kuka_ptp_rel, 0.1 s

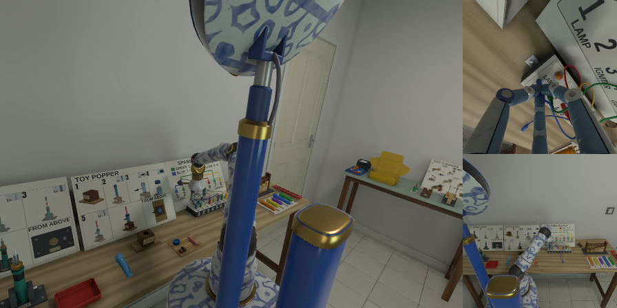R joints 46 54 37 75 -40 59 69, 587 -256 73, 5 -10 -99, 35 -93 11, 0, tips 0 -8 145, 8 4 145, -6 3 145. Torso joints 517. Base. Camera -317 469 711, 66 -69 -29, -69 -71 13

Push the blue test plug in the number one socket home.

PTP_REL {A1 0.06, A2 -0.24, A3 0.08, A4 0.01, A5 0.13, A6 0.20, A7 -0.09}
GRIP(0.9)
SET_thumb({thumb_x 0.0, thumb_y -2.9, thumb_z 1.0})
SET_index({index_x 3.0, index_y 1.6, index_z 2.0})
SET_middle({middle_x -3.0, middle_y 1.6, middle_z 2.0})
